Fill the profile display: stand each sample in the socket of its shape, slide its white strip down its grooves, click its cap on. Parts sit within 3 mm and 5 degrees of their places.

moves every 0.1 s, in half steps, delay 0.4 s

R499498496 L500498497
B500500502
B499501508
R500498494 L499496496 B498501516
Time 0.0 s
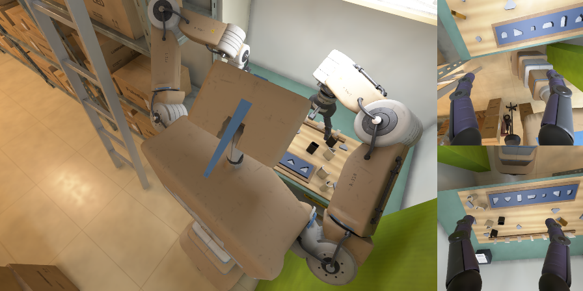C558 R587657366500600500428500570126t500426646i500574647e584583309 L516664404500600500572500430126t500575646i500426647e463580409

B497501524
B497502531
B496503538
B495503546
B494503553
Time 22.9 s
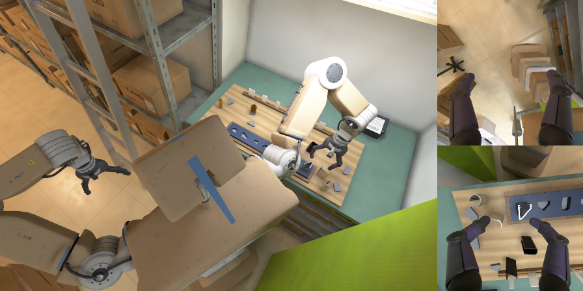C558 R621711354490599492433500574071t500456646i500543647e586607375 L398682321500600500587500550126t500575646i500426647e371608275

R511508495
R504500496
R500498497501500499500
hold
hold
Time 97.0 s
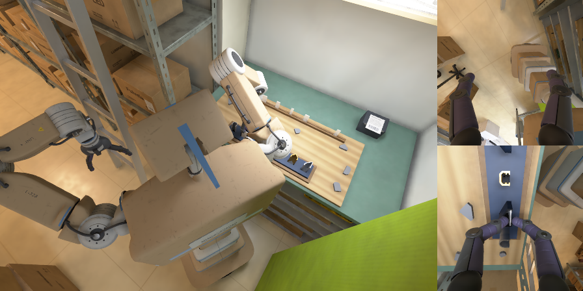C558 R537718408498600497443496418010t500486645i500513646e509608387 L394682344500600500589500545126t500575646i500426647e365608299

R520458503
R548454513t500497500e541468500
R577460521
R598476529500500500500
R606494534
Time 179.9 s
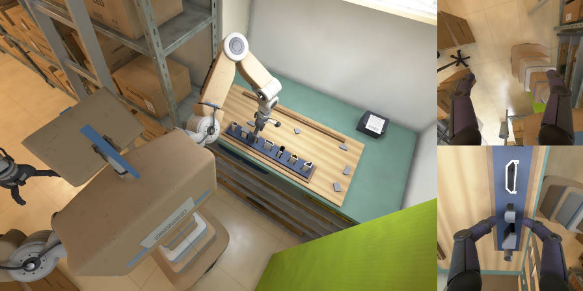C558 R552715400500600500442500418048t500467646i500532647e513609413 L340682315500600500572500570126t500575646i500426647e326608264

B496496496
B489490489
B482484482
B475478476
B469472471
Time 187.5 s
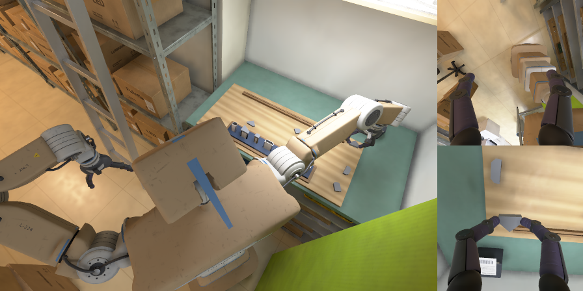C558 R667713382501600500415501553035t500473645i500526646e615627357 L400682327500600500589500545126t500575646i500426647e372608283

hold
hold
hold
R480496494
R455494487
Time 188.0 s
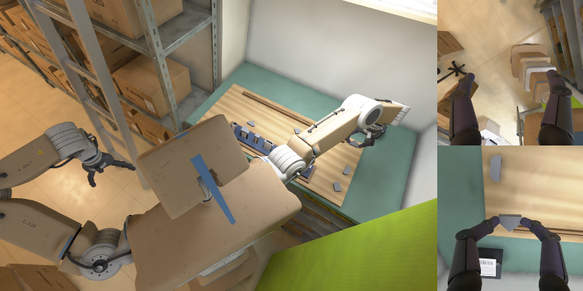C558 R668714382501600500415501553035t500473645i500526646e614627357 L400682327500600500589500545126t500575646i500426647e371608283

R424492484500502500500
R404494480
R395496478500502500500
R390496477500502503500
R390496477500504503500
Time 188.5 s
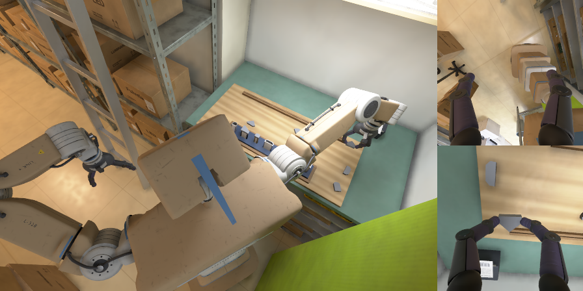C558 R662714381501600500415501553035t500473645i500526646e611622360 L401682328500600500589500545126t500575646i500426647e371608283

R390496477
R392496478500502503500 L499498496
R392496478500502503500
R390496477500504503500
R393496477
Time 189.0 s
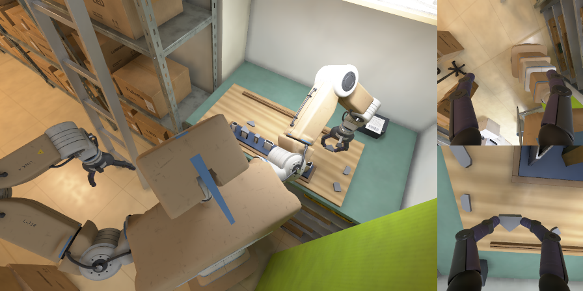C558 R633713376501600500417501556035t500473645i500526646e590608372 L401682328500600500589500545126t500575646i500426647e371608283

R406496479e438480501
R420500482499502501500e449486501
R445508488e469498505
R471516492
R487512495500500503500
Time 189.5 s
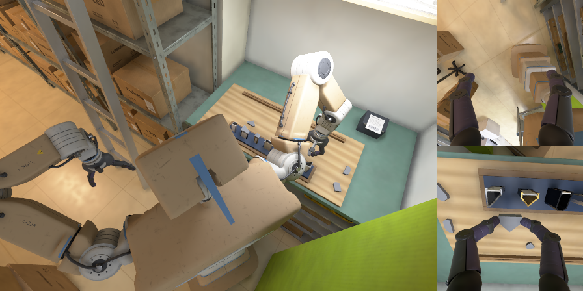C558 R605713370501600501418500557035t500473645i500526646e570601376 L400682327500600500589500545126t500575646i500426647e371608283

hold
hold
hold
R499498499
R499502499
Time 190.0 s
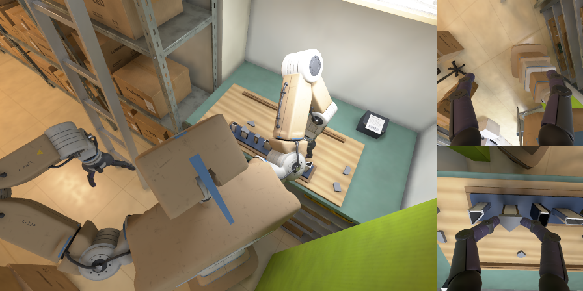C558 R594716368500600500419500558035t500473645i500526646e563600377 L400682327500600500589500545126t500575646i500426647e371608283

R500506497
R500508497
R500508497t500515495i500477492
R500508497t500524491i500466485
R500508497t500526490i500463483
R500508497t500526490i500462482
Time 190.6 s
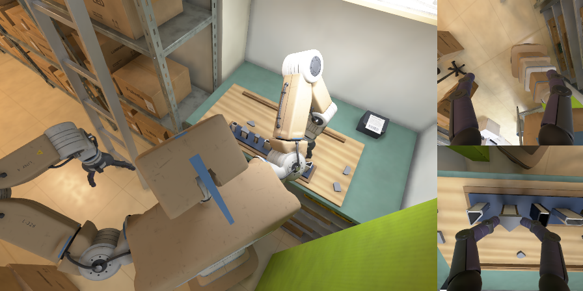C558 R594717369500600500418500558035t500473645i500526646e564601378 L400682327500600500589500545126t500575646i500426647e371608283

R500508497
R500508497
R499508499
R501512499
R501514499500498500500
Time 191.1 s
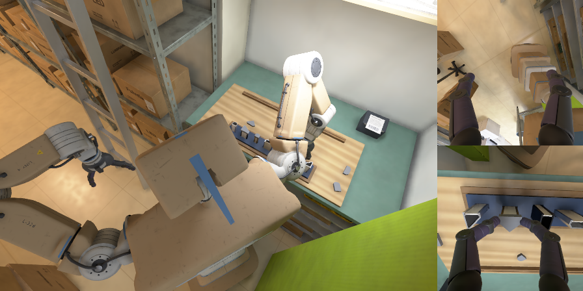C558 R594720368500600500419500558034t500474645i500525646e566604380 L400682327500600500589500545126t500575646i500426647e371608283

hold
R500512500
hold
hold
R501506499t500514496i500480494
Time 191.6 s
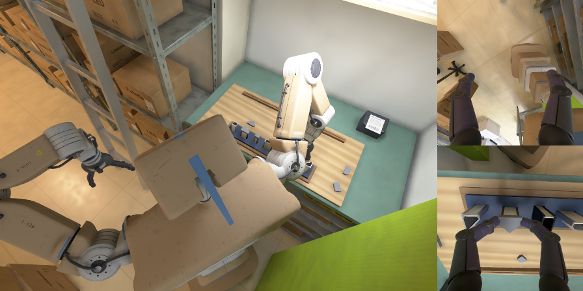C558 R594721368500600500418500558034t500474645i500525645e566605380 L400682327500600500589500545126t500575646i500426647e371608283

R501502499t500501500i500499500
R501502499t500498500i500502500
Rt500496500i500503500
R500498497t500494500i500506500
R500490497t500493500i500507501
R499476499t500496500
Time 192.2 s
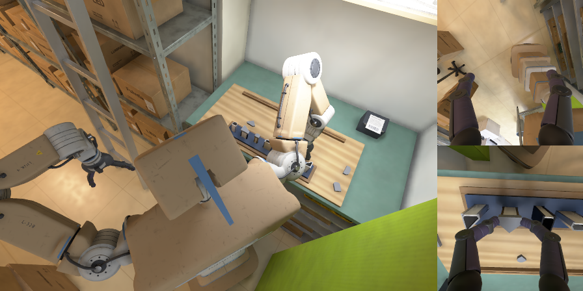C558 R594721368500600500418500557035t500473645i500526645e566605380 L400682327500600500589500545126t500575646i500426647e371608283

R501460499t500504501i500497501
R514440495t500504501i500496501
R533430491t500504500
R561454486t500502500i500497500
R587484484500502500500t500509498i500488497e564498484
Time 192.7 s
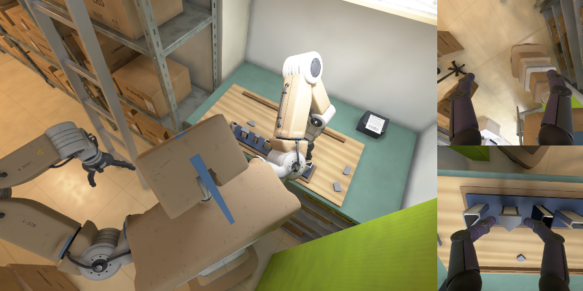C558 R594718369500600500418500557051t500465645i500533646e564602378 L401682327500600500589500545126t500575646i500426647e371608283

R598508485500504500500t500503500i500495499e582516488
R598518485t500508498i500488497
R598522482500502500500t500497501i500505501
R598522482500504500500
R598524482500504497500i500507502
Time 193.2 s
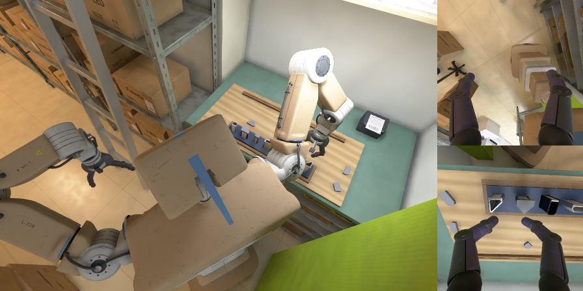C558 R606708366500600500418500558038t500472646i500527646e570596372 L400682327500600500589500545126t500575646i500426647e371608283

R597524483500504497500
R592524484501504499500
R592528484e564558478
R590536484502504496500e560572482
R583542486e556576478
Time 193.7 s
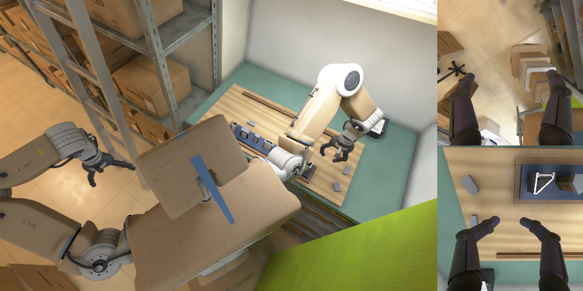C558 R636715362499600499420500561037t500473646i500526646e596608367 L401682327500600500589500545126t500575646i500426647e371608283

R563546488e546576479
R546548490501502499500e536568480
R526540492
R511528498
R501514499
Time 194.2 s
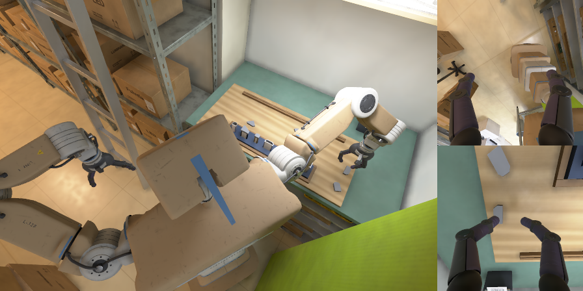C558 R658724359499600499422500563037t500472646i500527647e611623361 L401682327500600500589500545126t500575646i500426647e371608283

hold
hold
R500496497
R500498497
R500504497
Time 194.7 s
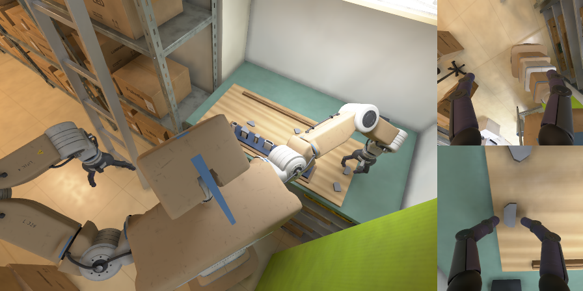C558 R665734358499600500423500563038t500472646i500527647e616634357 L401682327500600500589500545126t500575646i500426647e371608283

R500512497
R502516496
R500514497t500505500i500495500
R499510496501498499500
R499504496t500505500i500495500
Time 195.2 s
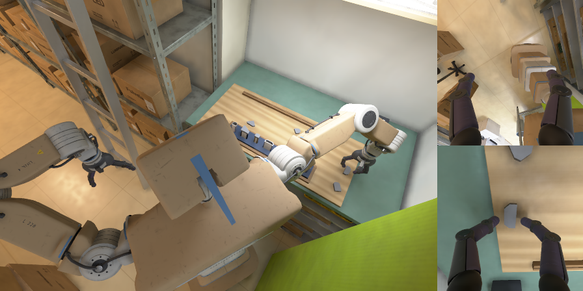C558 R665735358500600500423500564038t500472646i500527647e617635357 L401682327500600500589500545126t500575646i500426647e371608283

Rt500505500i500495500
Rt500505500i500495500
Rt500502499i500496499
R500500497t500508497i500487496
Rt500512495i500480492
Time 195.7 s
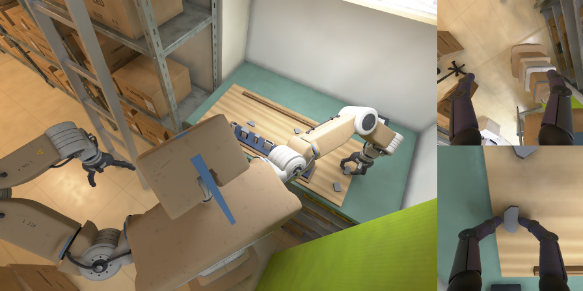C558 R665738358500600500422500563027t500478646i500522647e617637357 L400682327500600500589500545126t500575646i500426647e371608283

R500498497t500514495i500479492
R500494497i500479492
R497478497i500480492
R490460501
R474438508500496500500t500512496i500482493
R456426511500490500500
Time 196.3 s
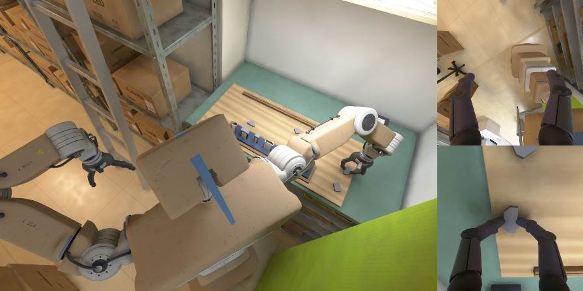C558 R665738358500600500422500563018t500482645i500518646e617637357 L401682327500600500589500545126t500575646i500426647e371608283

R434428518500478500500i500483494
R419442524499468501500t500511496i500484494
R409456528499460501500t500510496i500485494
R404468530500454503500i500485495
R403476528500450503500t500509497i500486495
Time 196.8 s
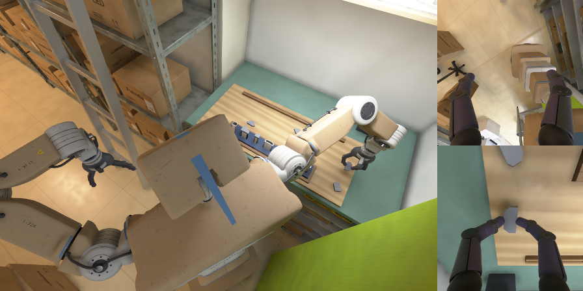C558 R658725360501600501419501559018t500482645i500518646e608623365 L401682327500600500589500545126t500575646i500426647e371608283

R401480529499448501500
R399486529499444501500
R401490529500444503500t500508497i500487496
R401492529500444503500
R400494528499442501500i500488496
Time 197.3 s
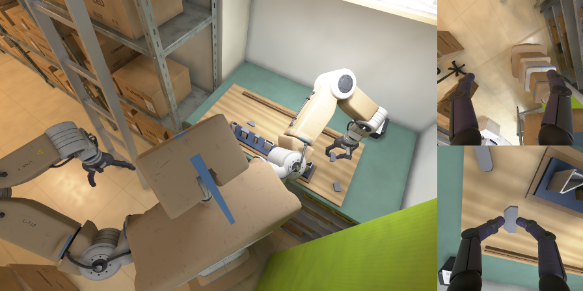C558 R636716367501600501404501527019t500482645i500518646e591615375 L401682328500600500589500545126t500575646i500426647e371608283

R401494529499442501500
R400494531500444503500t500507497
R401494529501448501500i500489496
R401494529500450500500
R406494528499456501500
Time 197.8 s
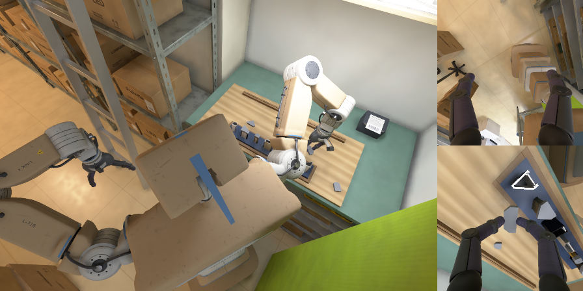C558 R607714377501600500405501469019t500482645i500518646e561611385 L401682327500600500589500545126t500575646i500426647e371608283

R407494527500460503500t500508497i500487495
R416498524501466501500t500509497
R433502519501476501500i500486495
R457508513500486503500t500510497
R476514506501492501500
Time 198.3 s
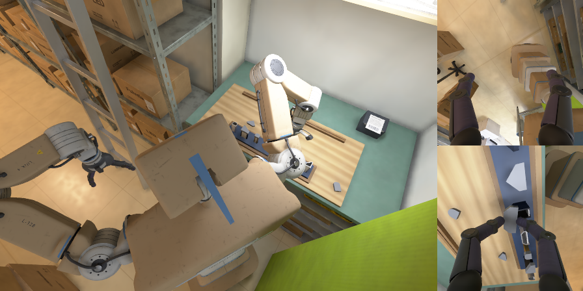C558 R580713386500600500429500429019t500482645i500518646e534611382 L400682327500600500589500545126t500575646i500426647e371607283

R491510503
R499502499500500500500
R501498499t500508497i500488496
hold
Rt500507497i500489496
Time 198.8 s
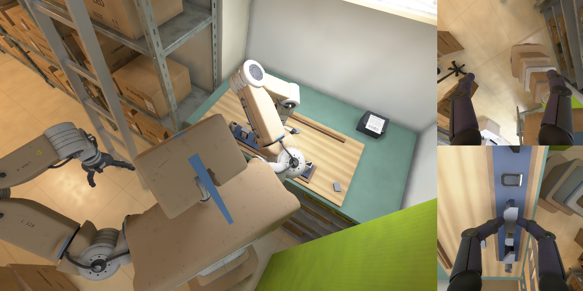C558 R566716390500600501442500418019t500482646i500518646e524614379 L400682327500600500589500545126t500575646i500426647e371608283

R501502499
R500506500t500507498i500490497
R501508499t500508497i500489496
R501508499t500511496i500484494
R501508499t500519491i500473487
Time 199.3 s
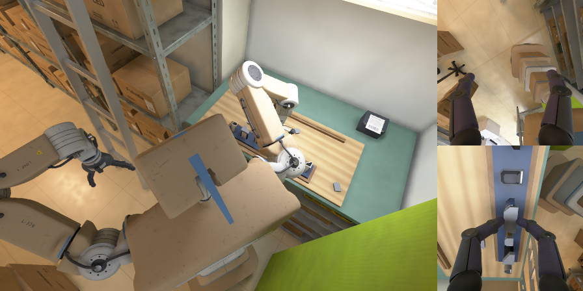C558 R566716390500600500442500419019t500482645i500518646e524614380 L400682327500600500589500545126t500575646i500426647e371608283

R501508499t500525487i500464480
R501508499
R501508499t500524488i500464480e506504503
R501508499
R500508497
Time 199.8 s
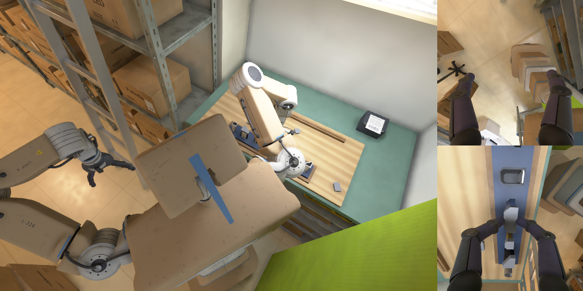C558 R566719390500600500442500419018t500483645i500518646e524616381 L400682327500600500589500545126t500575646i500426647e371608283

R500512497
R501514499
R501514499
R500512497
hold
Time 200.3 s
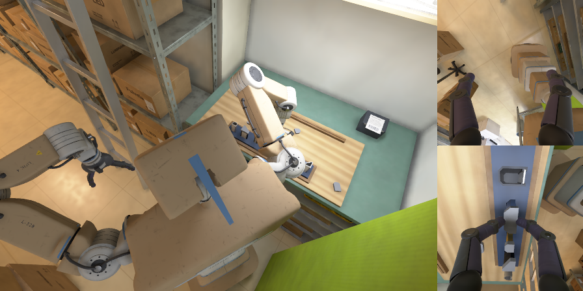C558 R566721390500600500442501419017t500484645i500517645e525617382 L400682327500600500589500545126t500575646i500426647e371608283

hold
R501506499t500518492i500472487
R501502499t500506498i500490497
R500502497t500499500i500501500
R500502497t500497500i500502500
R500500497t500495500i500504500
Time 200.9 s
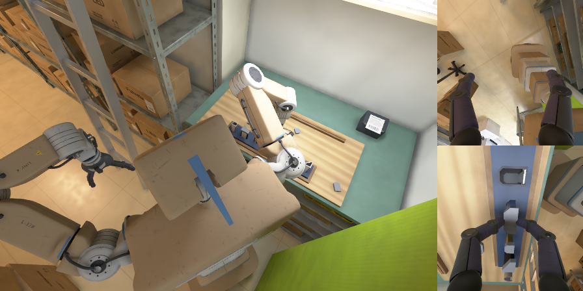C558 R566721390500600500442501419017t500483644i500517645e525617382 L400682327500600500589500545126t500575646i500426647e371608283

R501492499
R501474499t500498500
R503454497t500494501i500506501
R511430503t500491501i500509501
R525420512500498500500
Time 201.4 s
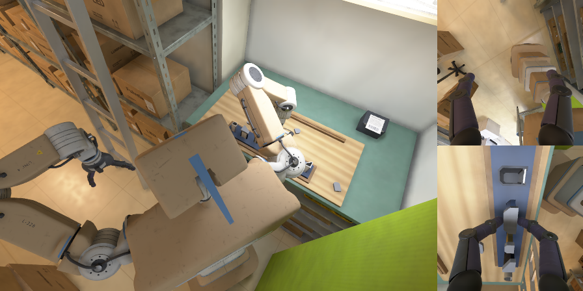C558 R566721390500600500442500419026t500478645i500521645e525617382 L400682327500600500589500545126t500575646i500426647e371608283

R554454531500490500500
R579502546499478501500t500498500i500503500
R588536552499468501500e589536551
R588550552500460500500e588546547
R582554549501454499500
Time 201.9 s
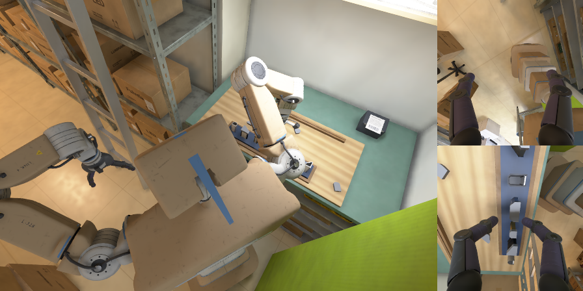C558 R572706394500600501445501417044t500469646i500530646e529607378 L400682327500600500589500545126t500575646i500426647e371608283

R579556546503452500500
R579556546504452499500
R579556546504454499500
R569548542503464500500
R557540534503474500500
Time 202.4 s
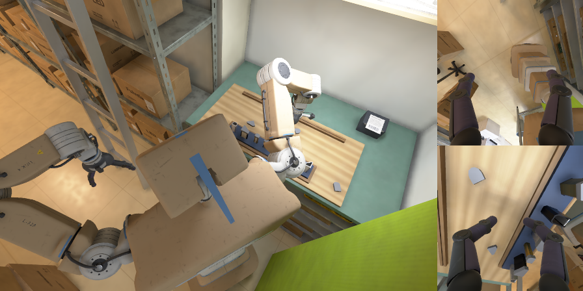C558 R593718407499600499475498403046t500468646i500532646e548617388 L401682328500600500589500545126t500575646i500426647e371608283

R540528525504482499500
R528520518503488497500
R514508509
R504500502
hold
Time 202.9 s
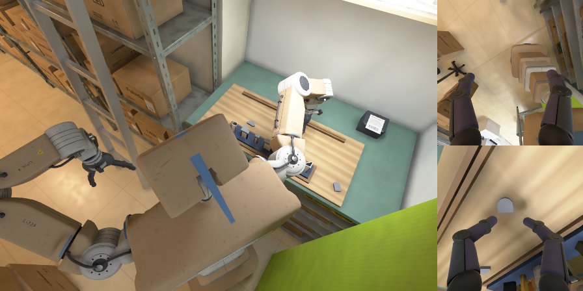C558 R611731418499600499508499400046t500468646i500532646e571634391 L401682328500600500589500545126t500575646i500426647e371608283

hold
R497506497
R497514497503500500500
R497516497
R497516497t500505500i500494500
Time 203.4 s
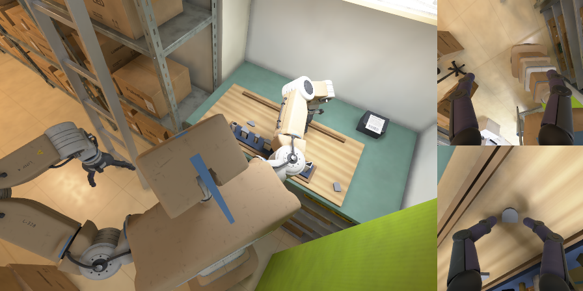C558 R614733420500600499512499401046t500468646i500532646e575637391 L400682327500600500589500545126t500575646i500426647e371608283

R499510499t500501500i500498500
R500504497t500506499i500491498
Rt500504500i500495500
Ri500496501
Rt500503501i500497501
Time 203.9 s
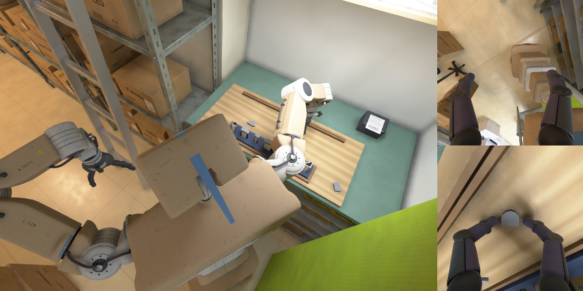C558 R614738421500600500512500401041t500471646i500529646e576641391 L401682328500600500589500545126t500575646i500426647e371608283

Rt500504501i500496501
Rt500503499i500495499
Rt500509497i500485496
R497496500t500514495i500477492
R494478500
R486456497500498500500
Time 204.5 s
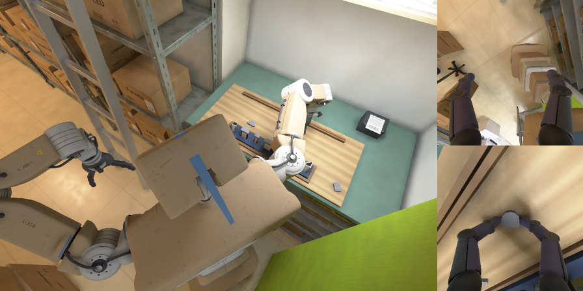C558 R614738420500600500512500401031t500476646i500525647e576641391 L400682327500600500589500545126t500575646i500426647e371608283

R462436495500494500500t500512496i500481494
R436428497500488500500i500483494
R417436496500482500500t500511496
R403452496500476500500i500484495
R393464497499472501500e405470493
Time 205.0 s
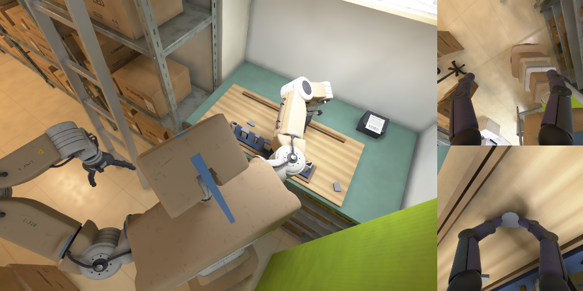C558 R613734421500600500513500401027t500478645i500522646e574637391 L401682328500600500589500545126t500575646i500426647e371608283

R391474495497470500500t500510497e408476487
R390480497497466500500
R390484497499466501500
R387486497499464501500i500485495
R390488497500464500500
